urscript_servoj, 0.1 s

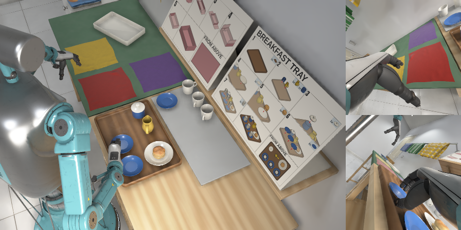R joints -41 30 -10 114 -32 17 41, 259 -176 36, 51 35 -79, 65 45 62, 34, tips 15 22 124, 21 72 125, 4 71 125. L joints 16 21 -13 136 13 -105 24, 413 219 201, 0 0 -100, -100 0 0, 96, tips 15 12 123, 21 -106 124, 4 -106 125. Torso joints 362. Base. Camera -337 -915 1392, 52 37 -77, 57 -82 -1
servoj([-0.7131, 0.5189, -0.1724, 1.9856, -0.5555, 0.2965, 0.7231]) # right
rq_move(164) # right
set_thumb([0.015, 0.022, 0.124]) # right
set_index([0.021, 0.072, 0.125]) # right
set_middle([0.004, 0.071, 0.125]) # right
servoj([0.2766, 0.3605, -0.2201, 2.3739, 0.2223, -1.8319, 0.4222]) # left
rq_move(0) # left
set_thumb([0.015, 0.012, 0.123]) # left
set_index([0.021, -0.106, 0.124]) # left
set_middle([0.004, -0.106, 0.125]) # left
set_torso([0.362])
set_base([0.000, 0.000, 0.0000])

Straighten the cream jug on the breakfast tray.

servoj([-0.7281, 0.5419, -0.1763, 2.0470, -0.5931, 0.2181, 0.7783]) # right
rq_move(91) # right
set_thumb([0.015, 0.007, 0.124]) # right
set_index([0.021, 0.086, 0.125]) # right
set_middle([0.004, 0.087, 0.125]) # right
servoj([0.2801, 0.3604, -0.2193, 2.3772, 0.2238, -1.8376, 0.4225]) # left
set_torso([0.360])
set_base([0.000, 0.000, -0.0001])
